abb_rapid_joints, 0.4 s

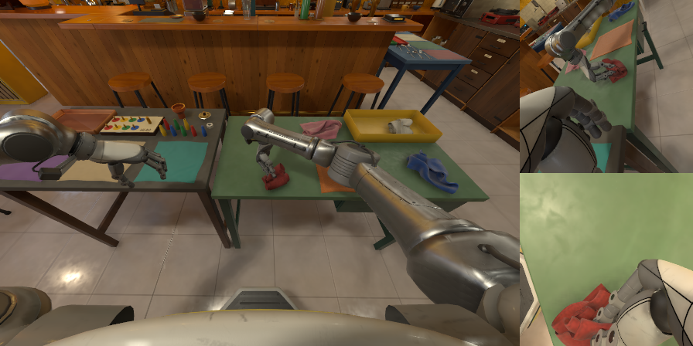R joints 65 17 -62 69 72 -104 25, 602 -51 838, -65 -47 -60, 48 36 -80, 3, tips 16 36 136, 25 54 136, 7 57 136, -11 52 130. L joints 47 106 -55 138 107 -37 -20, 451 342 1003, 0 0 -100, -50 87 0, 71, tips 12 -8 134, 25 -94 136, 6 -95 135, -12 -95 131. Torso joints 721. Base. Head 0 50. Camera 132 3 1415, 64 0 -77, 0 -100 0
T_ROB_R: MoveAbsJ [65.3,16.7,-62.0,69.2,71.7,-104.4,24.7], vmax, fine, tool0;
T_ROB_R: g_MoveTo 3.2;
T_ROB_R: Set_thumb [16.0,36.1,135.9];
T_ROB_R: Set_index [24.6,54.2,135.7];
T_ROB_R: Set_middle [6.7,56.8,135.8];
T_ROB_R: Set_ring [-11.0,52.2,130.4];
T_ROB_L: MoveAbsJ [47.2,105.7,-54.9,138.2,107.0,-37.1,-19.9], vmax, fine, tool0;
T_ROB_L: g_MoveTo 70.7;
T_ROB_L: Set_thumb [11.5,-7.6,134.1];
T_ROB_L: Set_index [25.2,-94.4,135.5];
T_ROB_L: Set_middle [6.4,-94.5,135.1];
T_ROB_L: Set_ring [-11.5,-94.9,131.2];
Set_torso [720.6];
Set_base [0.0,0.0,0.0];
Set_head [-0.1,49.9];

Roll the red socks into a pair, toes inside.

T_ROB_R: MoveAbsJ [61.2,22.4,-59.8,82.6,66.0,-97.9,29.4], vmax, fine, tool0;
T_ROB_R: g_MoveTo 0.0;
T_ROB_R: Set_thumb [17.9,43.8,134.0];
T_ROB_R: Set_index [25.1,58.1,134.6];
T_ROB_R: Set_middle [6.3,57.4,134.9];
T_ROB_R: Set_ring [-11.0,58.1,131.6];
T_ROB_L: MoveAbsJ [47.2,105.7,-54.9,138.1,107.1,-37.1,-19.9], vmax, fine, tool0;
T_ROB_L: g_MoveTo 70.8;
T_ROB_L: Set_thumb [11.3,-7.7,134.1];
T_ROB_L: Set_index [25.0,-94.5,135.1];
T_ROB_L: Set_middle [6.4,-94.5,135.5];
T_ROB_L: Set_ring [-11.5,-95.1,131.2];
Set_base [0.2,0.0,0.0];
